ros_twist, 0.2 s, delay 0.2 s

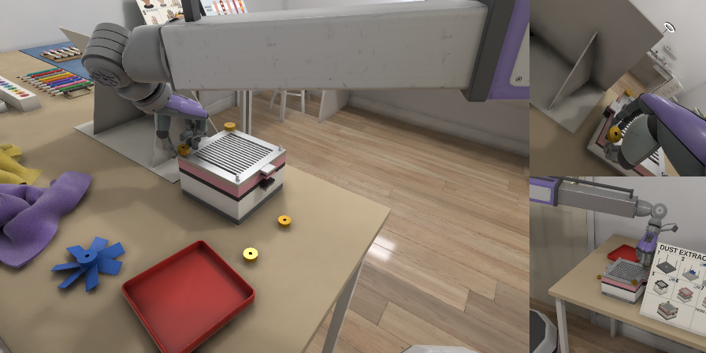R 809 113 880, 0 0 -100, -9 -100 0, 31, tips 15 24 122, 24 70 123, 6 71 123, -8 32 79, -18 32 71. Base. Camera 391 517 1216, 40 -71 -58, -85 -52 5

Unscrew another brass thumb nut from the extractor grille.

twist: {linear: {x: 0.000, y: 0.000, z: 0.000}, angular: {x: 0.00, y: 0.00, z: 0.00}}
gripper: {position: 0.016}
thumb: {thumb_x: 0.000, thumb_y: 0.000, thumb_z: 0.000}
index: {index_x: 0.000, index_y: -0.017, index_z: 0.000}
middle: {middle_x: 0.000, middle_y: -0.019, middle_z: 0.000}
ring: {ring_x: 0.000, ring_y: 0.000, ring_z: 0.000}
little: {little_x: 0.000, little_y: 0.000, little_z: 0.000}
cmd_vel: {linear: {x: 0.000, y: 0.000}, angular: {z: 0.00}}
